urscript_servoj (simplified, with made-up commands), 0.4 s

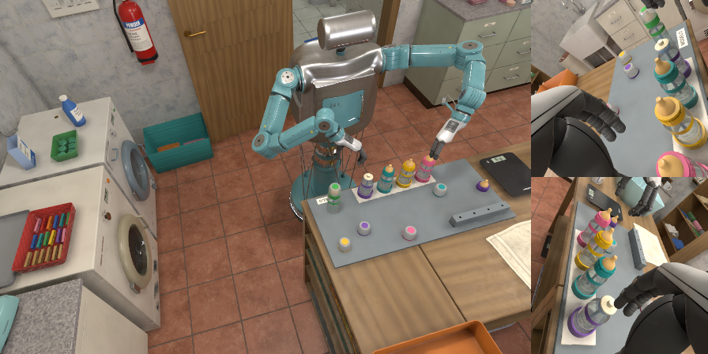R joints 66 36 -42 119 73 -90 9, 440 -104 1070, 0 -1 -100, 53 85 -1, 64, tips 16 7 124, 21 86 126, 4 86 125. L joints 114 59 -105 99 113 -54 -23, 513 236 1070, 0 0 -100, -54 84 0, 58, tips 15 -10 124, 21 -83 125, 4 -83 125. Torso joints 322. Base. Camera 1248 -567 2063, -64 9 -76, 25 96 -9
right: servoj([1.1438, 0.6303, -0.7330, 2.0819, 1.2684, -1.5659, 0.1577])
right: rq_move(86)
right: set_thumb([0.016, 0.007, 0.124])
right: set_index([0.021, 0.086, 0.126])
right: set_middle([0.004, 0.086, 0.125])
left: servoj([1.9893, 1.0262, -1.8376, 1.7245, 1.9667, -0.9358, -0.4034])
left: rq_move(101)
left: set_thumb([0.015, -0.010, 0.124])
left: set_index([0.021, -0.083, 0.125])
left: set_middle([0.004, -0.083, 0.125])
set_torso([0.322])
set_base([0.000, 0.000, 0.0000])

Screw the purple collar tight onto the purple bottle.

right: servoj([1.1464, 0.5980, -0.8054, 2.1310, 1.1634, -1.5469, 0.0920])
right: rq_move(85)
right: set_thumb([0.016, 0.007, 0.125])
left: servoj([1.9484, 1.0418, -1.8226, 1.6402, 1.9865, -0.9492, -0.4806])
left: rq_move(99)
left: set_middle([0.004, -0.084, 0.125])
